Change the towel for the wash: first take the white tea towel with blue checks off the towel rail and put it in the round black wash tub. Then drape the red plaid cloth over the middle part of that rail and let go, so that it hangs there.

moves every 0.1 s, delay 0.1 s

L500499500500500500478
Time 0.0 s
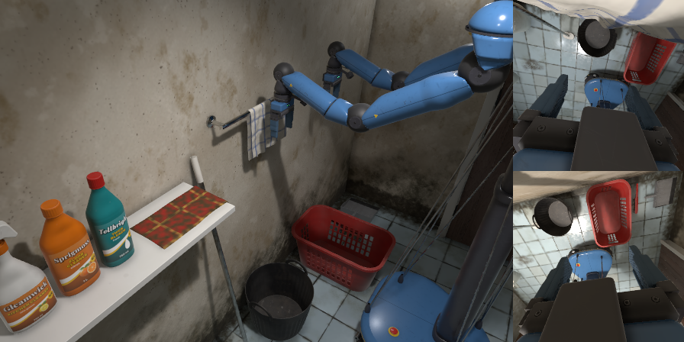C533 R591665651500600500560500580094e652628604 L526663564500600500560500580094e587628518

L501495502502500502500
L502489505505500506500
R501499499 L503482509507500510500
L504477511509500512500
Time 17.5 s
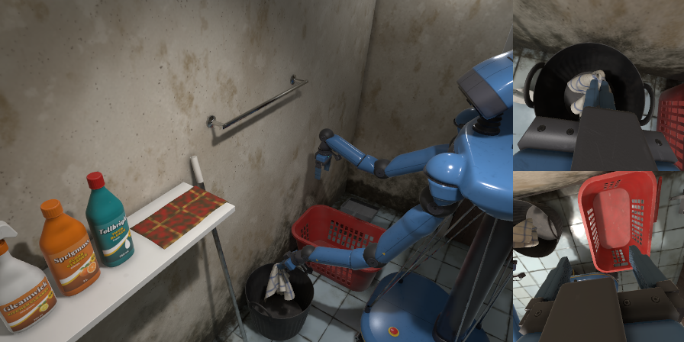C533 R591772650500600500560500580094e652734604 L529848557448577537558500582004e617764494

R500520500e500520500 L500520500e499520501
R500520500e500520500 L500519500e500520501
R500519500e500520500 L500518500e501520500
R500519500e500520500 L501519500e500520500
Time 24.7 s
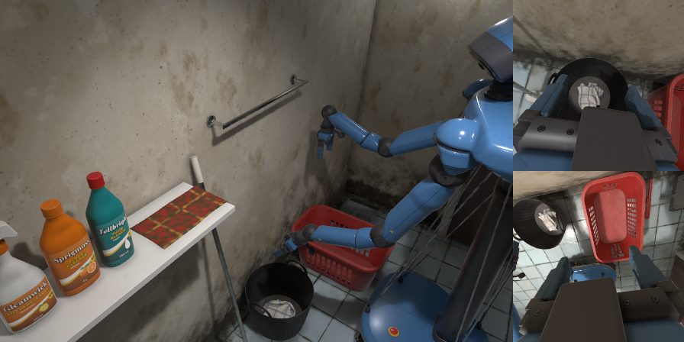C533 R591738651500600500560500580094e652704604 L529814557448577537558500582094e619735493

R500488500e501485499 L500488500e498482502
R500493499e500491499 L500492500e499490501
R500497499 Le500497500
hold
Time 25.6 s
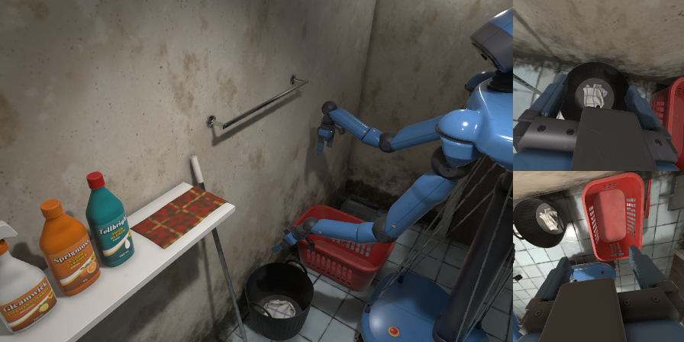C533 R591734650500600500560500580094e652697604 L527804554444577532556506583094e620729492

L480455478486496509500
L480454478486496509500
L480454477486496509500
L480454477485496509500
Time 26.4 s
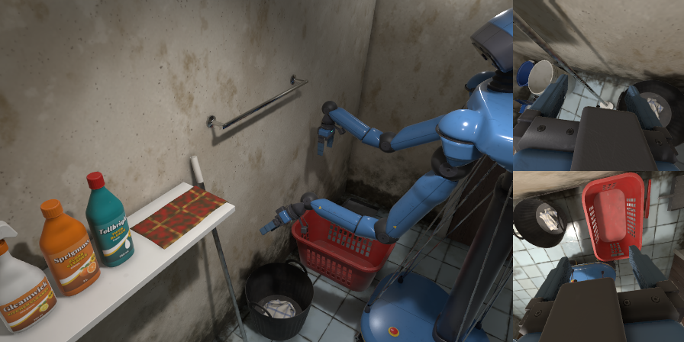C533 R591734650500600500560500580094e652697604 L509765535423564494538553576094e620729492

L481453478486496509500
L481453478486496509500
L481452479486496510500
L481452479486495510500
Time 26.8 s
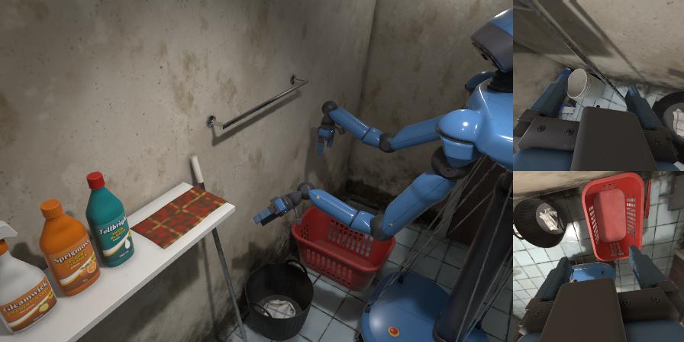C533 R591734650500600500560500580094e652697604 L502747526417552479527570566094e616727494

L482453479486495509500
L482453479486495508500
L481454480485495507500
L480456482485494506500
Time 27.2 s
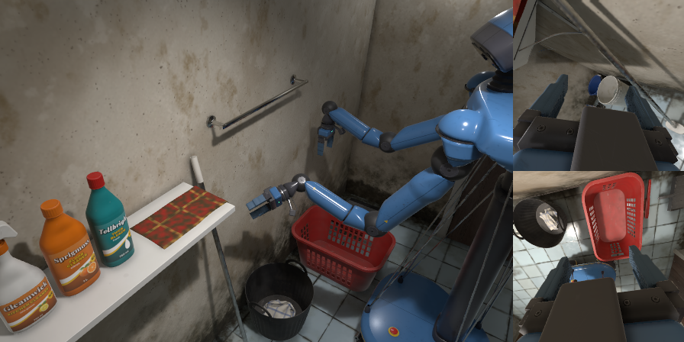C533 R591734650500600500560500580094e652697604 L492723516413532463511587549094e610724497

L480459485485493504500
L480461488485492501500
L481463489485491500500
L481465489485490500500
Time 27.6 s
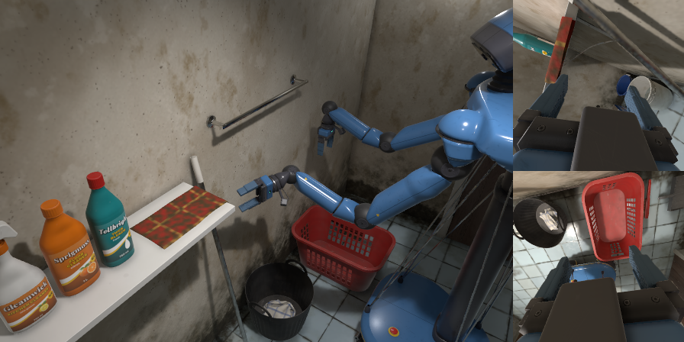C533 R591734650500600500560500580094e652697604 L483705509416516449502596528094e600717501

L479466488486491499500
L478468487487492499500
L480475487490494500500
L483482486493495500500
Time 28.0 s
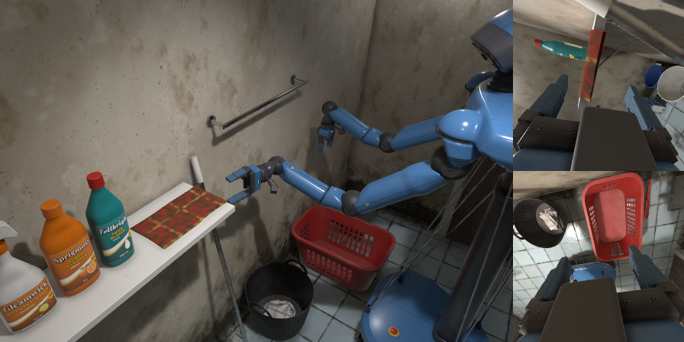C533 R591734650500600500560500580094e652697604 L474690504424504435500600506094e587706505

L484490486
L484496485499499500500
L484499484
L485499486
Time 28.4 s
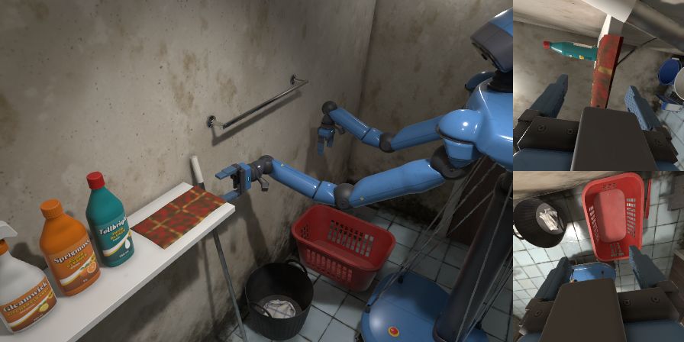C533 R591734650500600500560500580094e652697604 L466685498427500431500600500094e581699505

L491499492
hold
L501500500
hold
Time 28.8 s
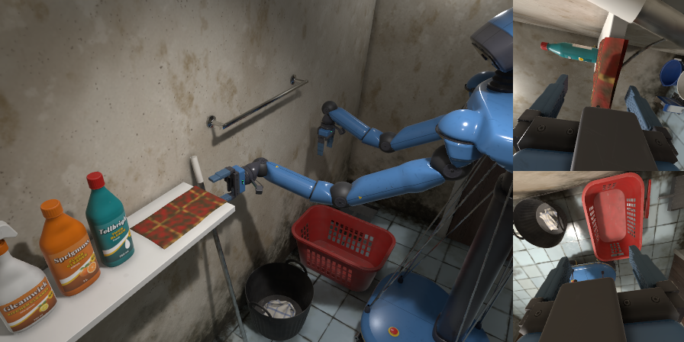C533 R591734650500600500560500580094e652697604 L462685494427500431500600500094e578696503

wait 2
L500500500500500500460
L500499500500500500460
L500499500500500500460
L501499499500500500460
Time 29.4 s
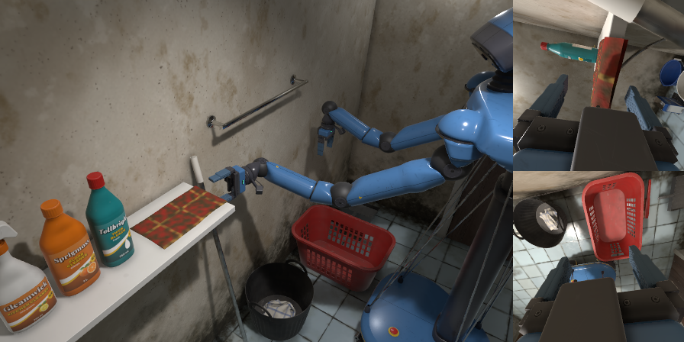C533 R591734650500600500560500580094e652697604 L462685494427500431500600500089e578696503

L501500499500500500460
L500500500500500500460
L500500500500500500460
L500499500500500500469
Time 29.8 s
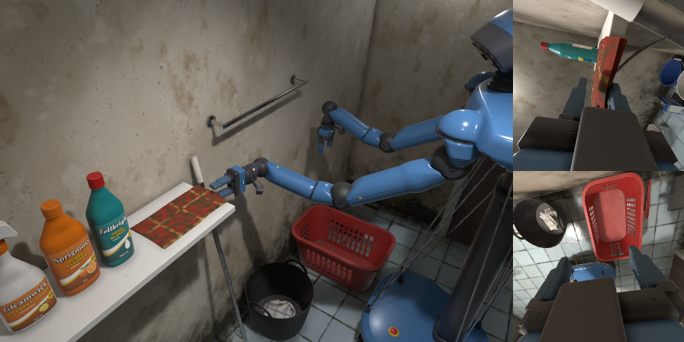C533 R591734650500600500560500580094e652697604 L462686494427500431500600500039e578696503

hold
hold
hold
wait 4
L506487500500504500500
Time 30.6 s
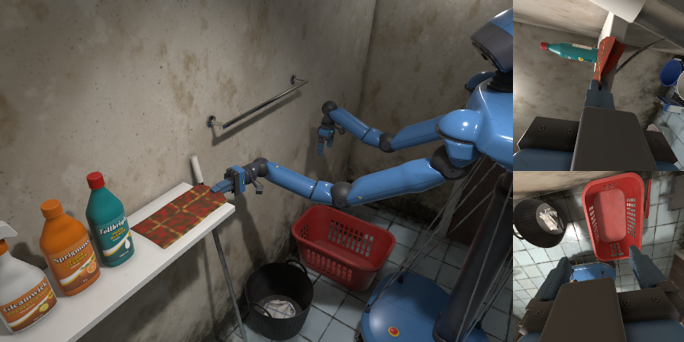C533 R591734650500600500560500580094e652697604 L462685494427500431500600500003e578696503

L513472500500508500500
L518461500500510500500
L521455500500511501500
L522453500500512501500
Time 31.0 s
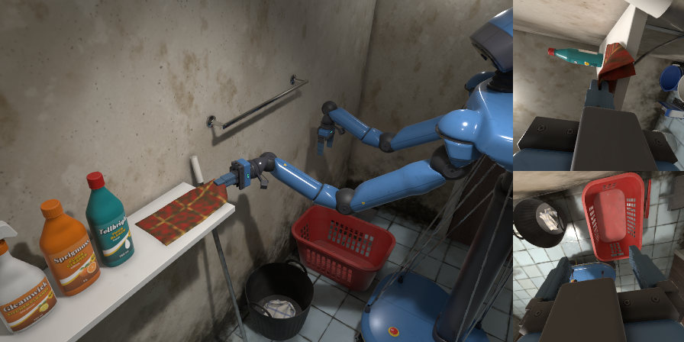C533 R591734650500600500560500580094e652697604 L467675494421501439501600500003e582703501

L522453501500512500500
L522453504500512500500
L523454508500513501500
L524455513500513501500
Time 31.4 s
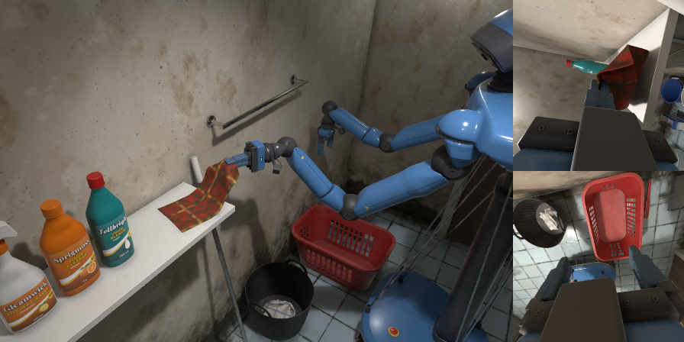C533 R591734650500600500560500580094e652697604 L476655495411501455501600500003e585706499

L524456517500512500500
L523458521500512500500
L523460524500512500500
L524460526500512500500
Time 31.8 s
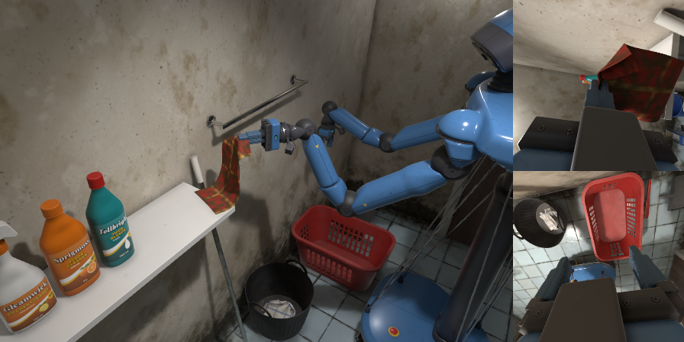C533 R591734650500600500560500580094e652697604 L487636502404500473500600500003e583703501

L524460527500512500500
L524460526500512500500
L525460526500512500500
L525460526500511500500
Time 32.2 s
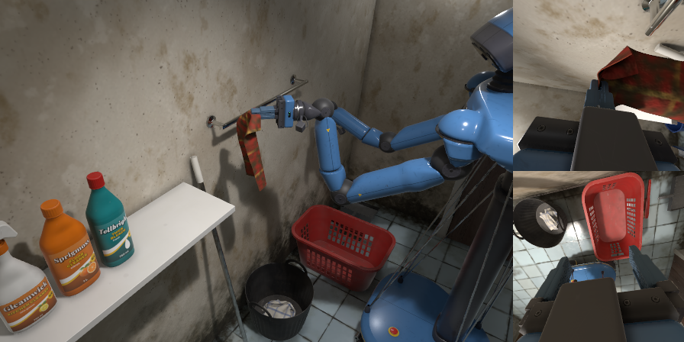C533 R591734650500600500560500580094e652697604 L498618514400500491500600500003e579694508

L524460526500511500500
L525460526500512500500
L525460527500512500500
L525460526500512500500
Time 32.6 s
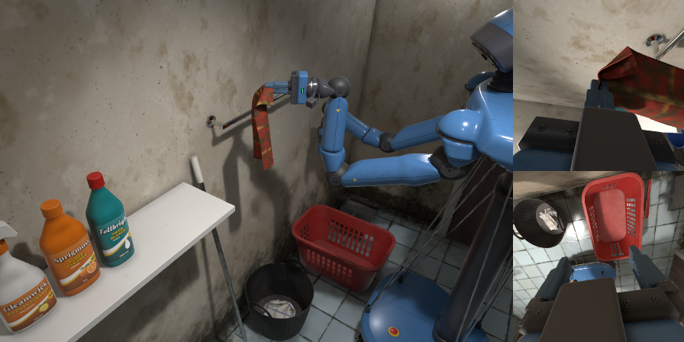C533 R591734650500600500560500580094e652697604 L509601526400500508500600500003e575680516

L525461527500512500500
L525461529501513500500
L523462531500513501500
L519467536500512501500
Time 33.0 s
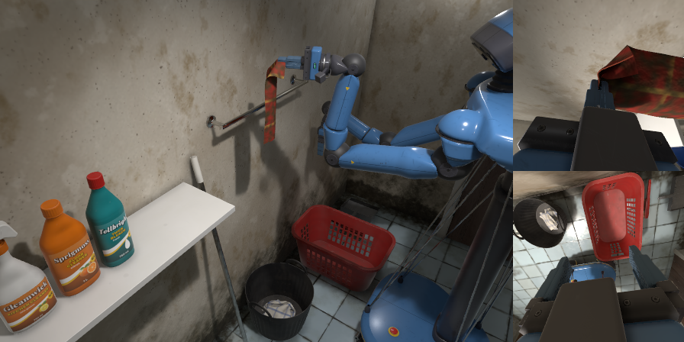C533 R591734650500600500560500580094e652697604 L520584538404501526501600500003e573663525

L515472542500512500500
L510477548500512500500
L506481551500512500500
L502485552501511500500
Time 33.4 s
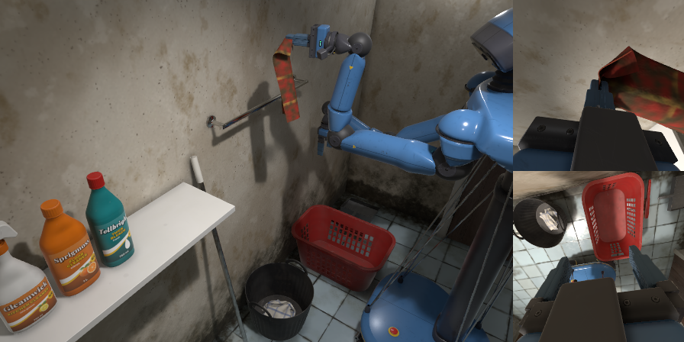C533 R591734650500600500560500580094e652697604 L527571556410501543500600499003e577650533

L498487551501510501500
L494490545500509501500
L490493537500507500500
L487496529501504500500
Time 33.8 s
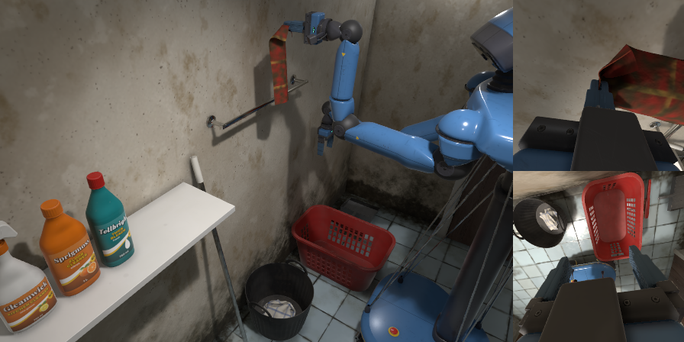C533 R591734650500600500560500580094e652697604 L526565578417501556500600499003e582644538

L484498524501503501500
L482499521
L479500518
L478500516
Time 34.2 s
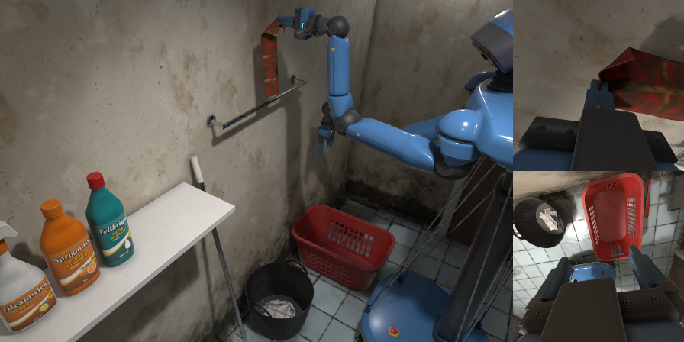C533 R591734650500600500560500580094e652697604 L519564590420500560500600500003e582641538

L478501515
L479501514
L482501512
L489501507
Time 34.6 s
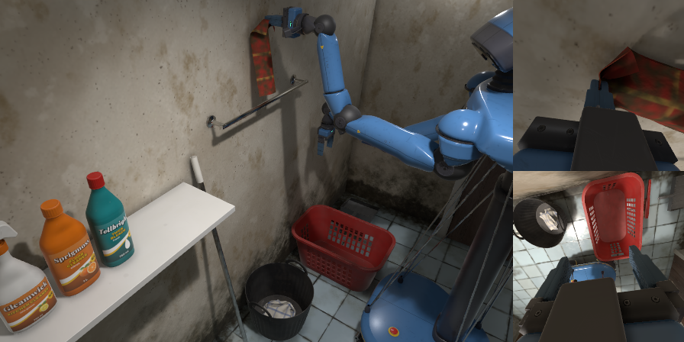C533 R591734650500600500560500580094e652697604 L510565597420500560500600500003e582637537

hold
hold
L501499499
hold
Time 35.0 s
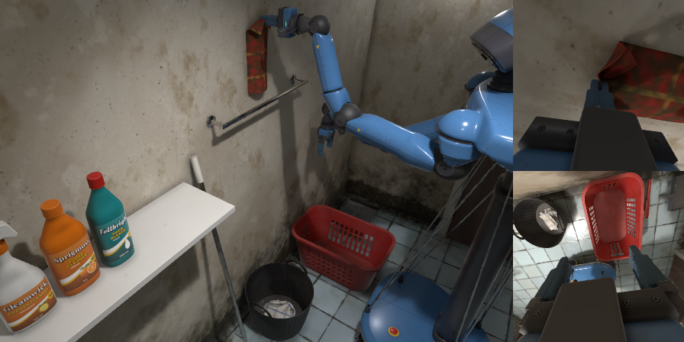C533 R591734650500600500560500580094e652697604 L507565599420500560500600500003e581635537

hold
L500499500
hold
L501498499
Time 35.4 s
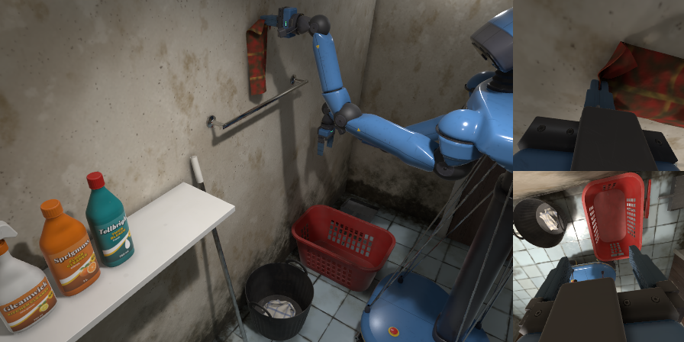C533 R591734650500600500560500580094e652697604 L507565599420500560500600500003e581635537

hold
hold
L500500500
hold
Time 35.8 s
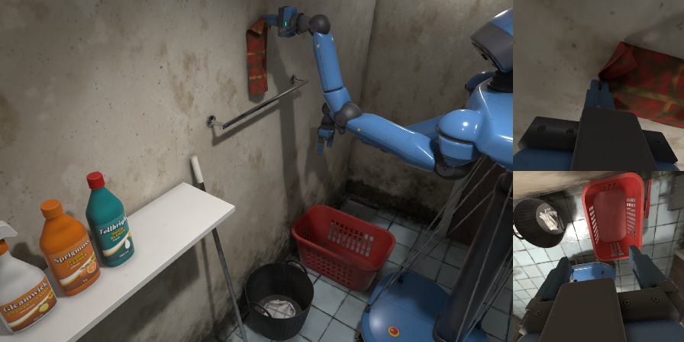C533 R591734650500600500560500580094e652697604 L507565599420500560500600500003e581635537

hold
hold
hold
hold
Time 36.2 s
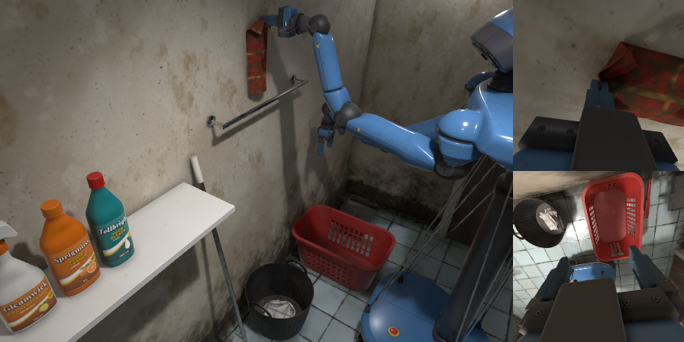C533 R591734650500600500560500580094e652697604 L507565599420500560500600500003e581635537

hold
hold
L501513499
L501528499
L499536500
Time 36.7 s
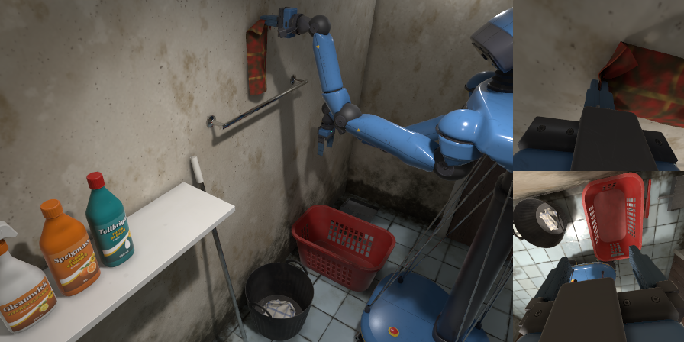C533 R591734650500600500560500580094e652697604 L507567599420500560500600500003e581637537

L499539500
L500540500
L501539500
L501538500
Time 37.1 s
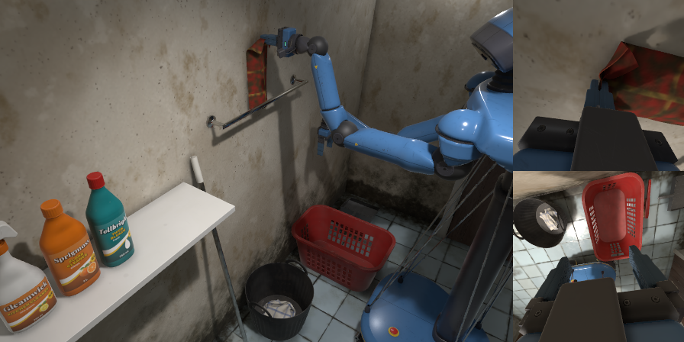C533 R591734650500600500560500580094e652697604 L507582599420500560500600500003e582654537

L500539500
L500539500
L502538498
L509534493
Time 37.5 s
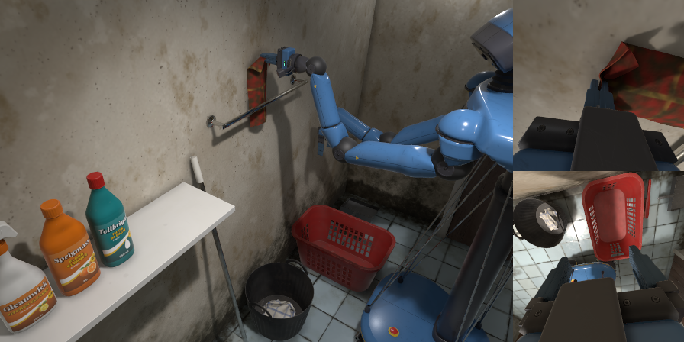C533 R591734650500600500560500580094e652697604 L507601599420500560500600500003e584670535

L519528486
L529516479
L536507473
L538507472
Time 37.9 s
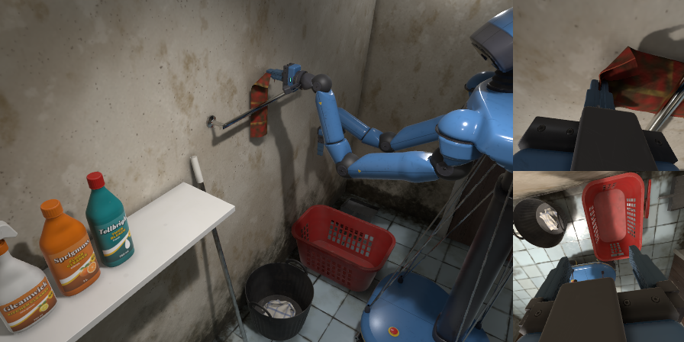C533 R591734650500600500560500580094e652697604 L515613593420499560500600500003e588684531

L537512473
L532522477
L528531480
L524537482
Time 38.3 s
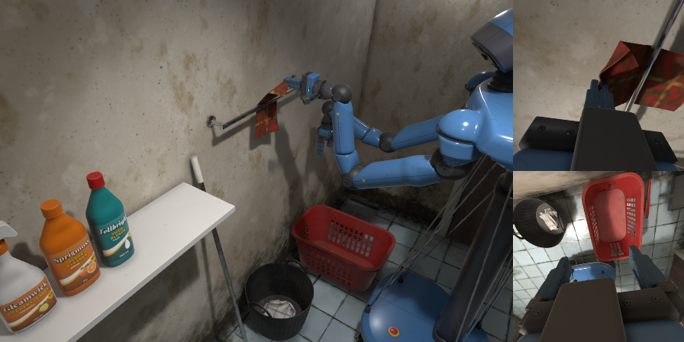C533 R591734650500600500560500580094e652697604 L530620582420500560500600500003e595696528

L521540485
L512543491
L503546498
L495547504
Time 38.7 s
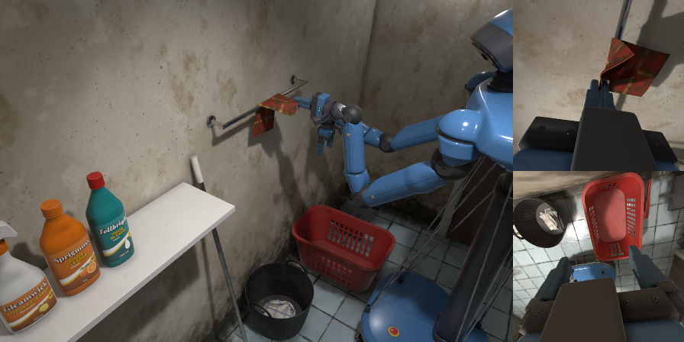C533 R591734650500600500560500580094e652697604 L539637575420500560500600500003e605712518

L490546508
L483541513
L477535517
L477526517
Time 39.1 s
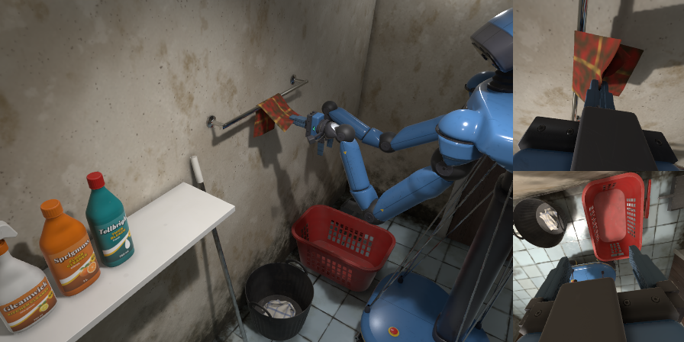C533 R591734650500600500560500580094e652697604 L534657579420500560500600500003e614721509

L482519513
L490509507
L497502502
hold
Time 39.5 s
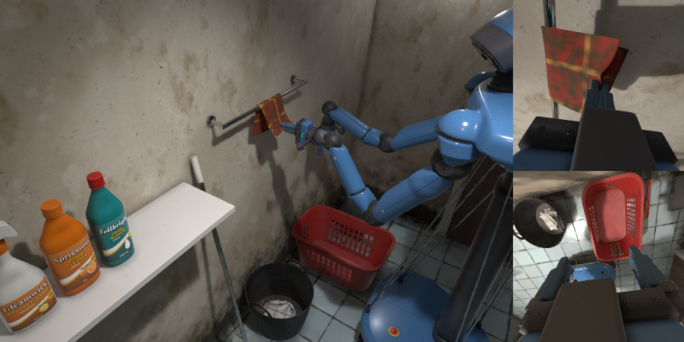C533 R591734650500600500560500580094e652697604 L527666585420500560500600500003e613722508

hold
hold
hold
hold
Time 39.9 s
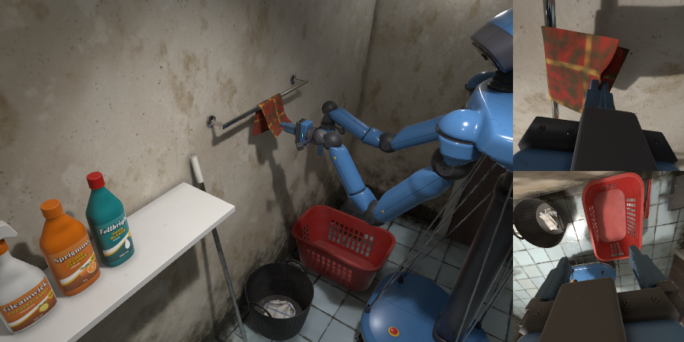C533 R591734650500600500560500580094e652697604 L527666585420500560500600500003e613721508

hold
L500499499500500499540
L500500499500500499540
L500500500500500500540
L500500500500500501540
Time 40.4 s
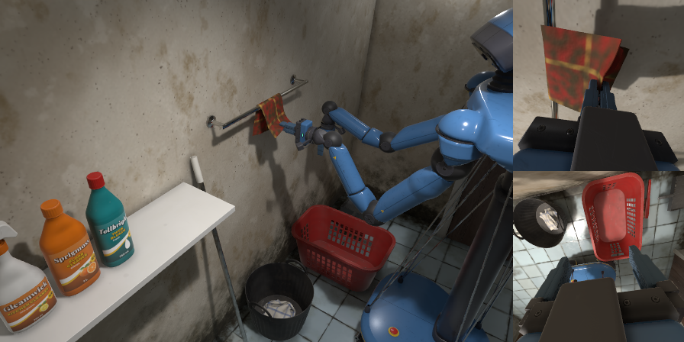C533 R591734650500600500560500580094e652697604 L526666584420501560501600500014e613721508

L501499500500500500540
L501500500500500500540
L500499500500500500540
L500500500500500500530
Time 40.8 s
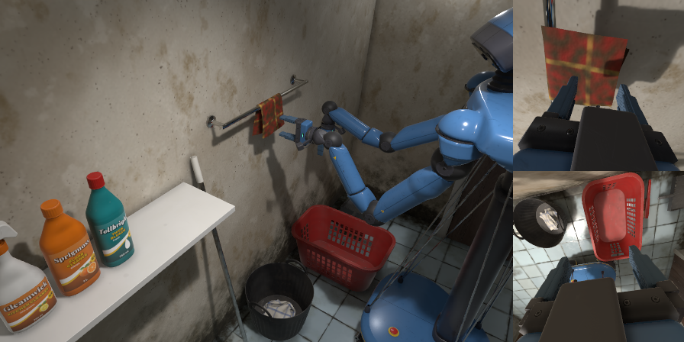C533 R591734650500600500560500580094e652697604 L527666585420500560500600500072e613721508

hold
hold
hold
hold
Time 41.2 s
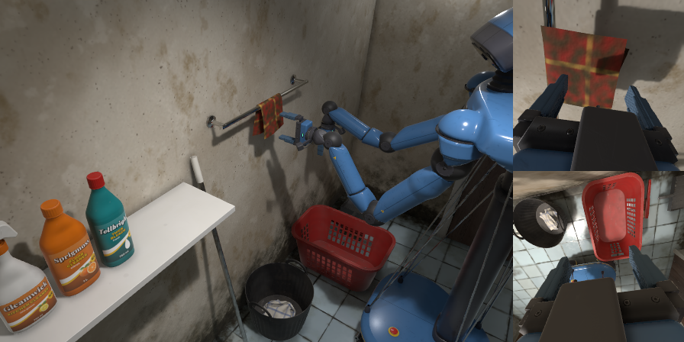C533 R591734650500600500560500580094e652697604 L527666585420500560500600500094e613721508

hold
hold
L505500496
L515502488
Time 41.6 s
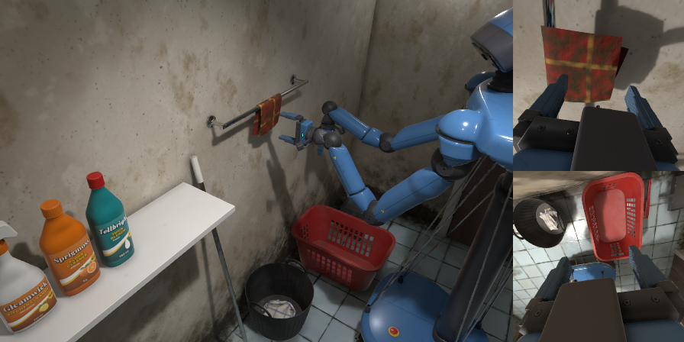C533 R591734650500600500560500580094e652697604 L527666584420500560500600500094e613721508

L527504480
L536505474
L537505473
L531505478
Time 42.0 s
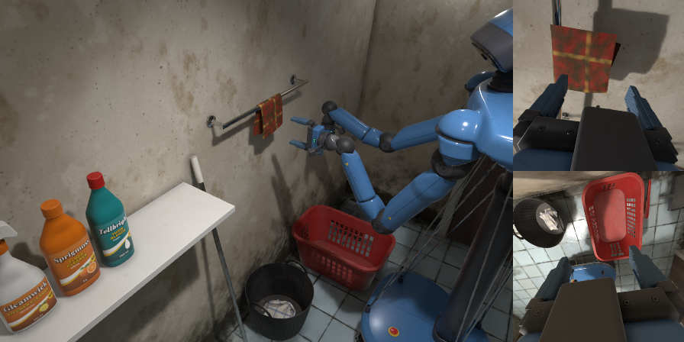C533 R591734650500600500560500580094e652697604 L539668575420500560500600500094e621727502

L521504485
L509502493
hold
L500500500
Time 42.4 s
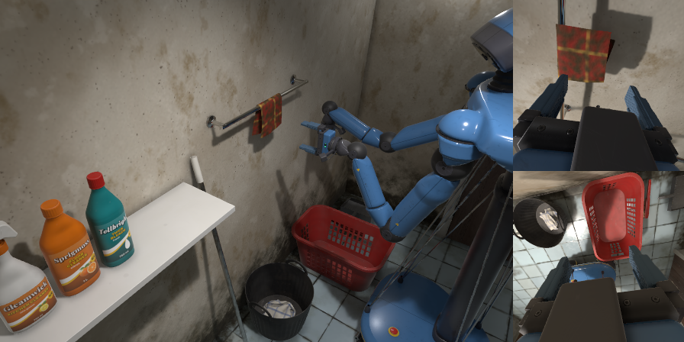C533 R591734650500600500560500580094e652697604 L547669569420500560500600500094e627730495

hold
hold
hold
hold
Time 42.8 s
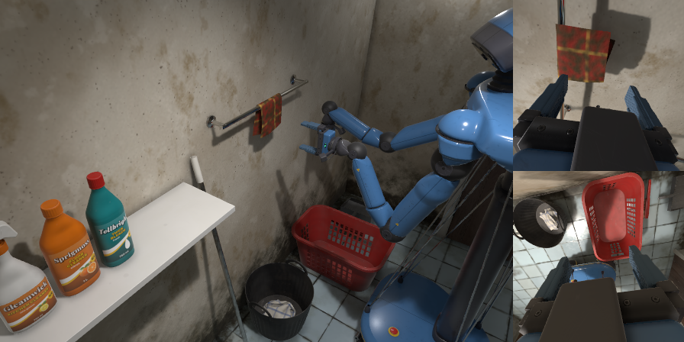C533 R591734650500600500560500580094e652697604 L547669569420500560500600500094e627730495

hold
hold
hold
hold
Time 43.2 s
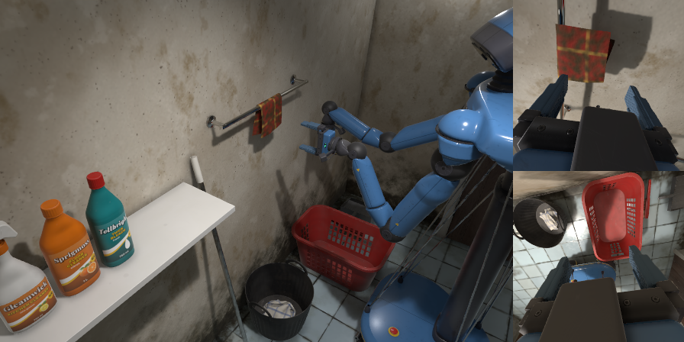C533 R591734650500600500560500580094e652697604 L547669570420500560500600500094e627730495

hold
hold
hold
hold
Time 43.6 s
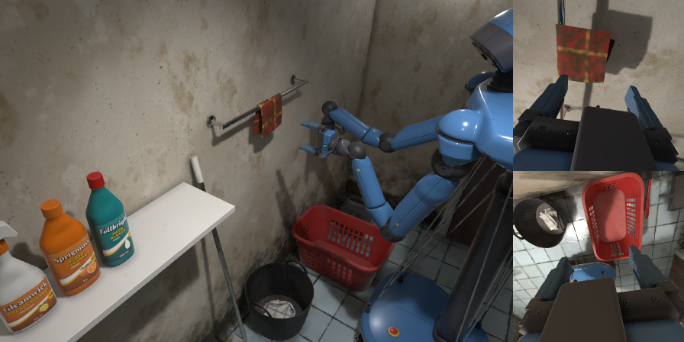C533 R591734650500600500560500580094e652697604 L547669570420500560500600500094e627730495

hold
hold
hold
hold
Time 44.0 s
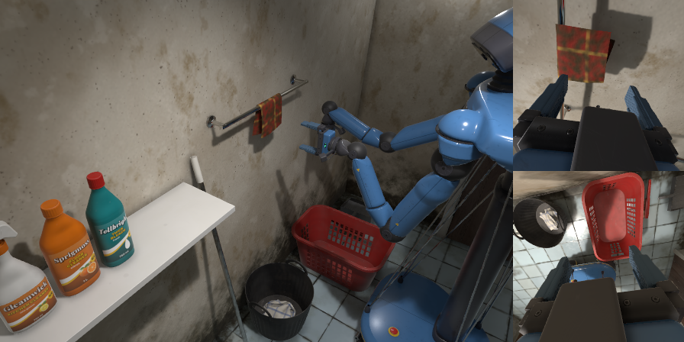C533 R591734650500600500560500580094e652697604 L547669570420500560500600500094e627730495

done
